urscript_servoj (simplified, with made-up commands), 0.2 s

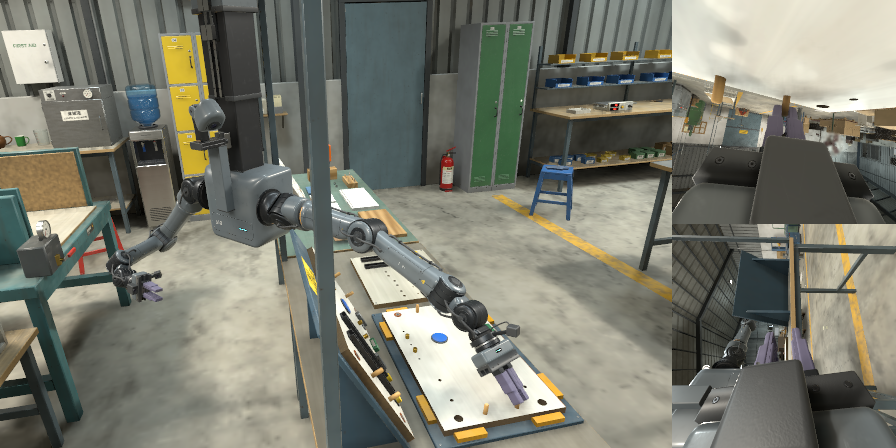R joints 7 44 -18 112 -56 34 110, 379 -85 44, 0 100 0, 20 0 -98, 24. L joints -35 96 -41 30 3 18 -21, 189 1072 56, 28 72 -64, -93 37 1, 8. Torso joints 287. Base. Camera 1062 1237 821, -73 -57 -37, -60 80 -4
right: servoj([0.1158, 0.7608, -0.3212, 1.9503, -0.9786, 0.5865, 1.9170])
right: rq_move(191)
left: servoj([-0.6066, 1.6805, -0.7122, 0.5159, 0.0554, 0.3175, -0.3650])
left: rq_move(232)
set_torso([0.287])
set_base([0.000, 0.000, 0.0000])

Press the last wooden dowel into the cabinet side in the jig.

right: servoj([0.1179, 0.7604, -0.3208, 1.9503, -0.9791, 0.5864, 1.9188])
left: servoj([-0.6291, 1.6686, -0.6568, 0.5071, 0.0384, 0.3166, -0.3963])
left: rq_move(255)
set_base([0.000, 0.000, 0.0001])
